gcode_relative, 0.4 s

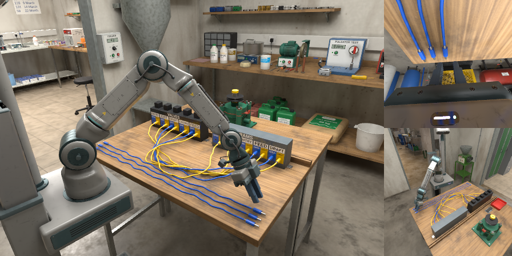R 466 -457 63, 9 -48 -87, 98 18 1, 22. Base. Camera -186 -860 664, 61 68 -41, 73 -68 -4

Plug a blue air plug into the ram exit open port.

G91 G1 X-4.3 Y-2.0 Z-3.6 A0.1 B0.2 C-1.3 S22.3
